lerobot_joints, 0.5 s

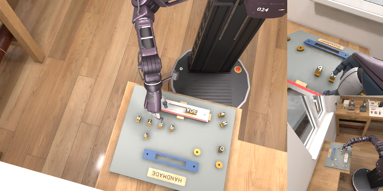R joints -19 56 13 110 59 -49 35, 422 -352 80, 13 40 -91, 95 -30 1, 24, tips 13 14 105, 13 64 106, 5 37 62, -8 34 56, -18 33 50. Torso joints 714. Base. Camera 722 -423 1071, -35 0 -94, -2 100 0
{"j1.pos": -19.2, "j2.pos": 56.2, "j3.pos": 13.3, "j4.pos": 110.2, "j5.pos": 58.7, "j6.pos": -48.9, "j7.pos": 34.9, "grip.pos": 29, "thumb_x.pos": 13.1, "thumb_y.pos": 14.3, "thumb_z.pos": 104.6, "index_x.pos": 12.8, "index_y.pos": 64.1, "index_z.pos": 105.6, "middle_x.pos": 5.4, "middle_y.pos": 36.9, "middle_z.pos": 61.9, "ring_x.pos": -8.4, "ring_y.pos": 33.8, "ring_z.pos": 55.5, "little_x.pos": -18.0, "little_y.pos": 32.9, "little_z.pos": 49.9, "t1.pos": 714.3, "forward.pos": 0.0, "left.pos": 0.0, "turn_left.pos": 0.0}

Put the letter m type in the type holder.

{"j1.pos": -13.4, "j2.pos": 57.4, "j3.pos": 14.3, "j4.pos": 84.9, "j5.pos": 86.4, "j6.pos": -44.7, "j7.pos": 7.8, "grip.pos": 29, "thumb_x.pos": 13.2, "thumb_y.pos": 14.4, "thumb_z.pos": 104.6, "index_x.pos": 12.5, "index_y.pos": 64.6, "index_z.pos": 105.6, "middle_x.pos": 5.4, "middle_y.pos": 36.9, "middle_z.pos": 61.8, "ring_x.pos": -8.4, "ring_y.pos": 33.8, "ring_z.pos": 55.7, "little_x.pos": -17.8, "little_y.pos": 33.0, "little_z.pos": 49.8, "t1.pos": 714.4, "forward.pos": -0.1, "left.pos": 0.0, "turn_left.pos": 0.0}
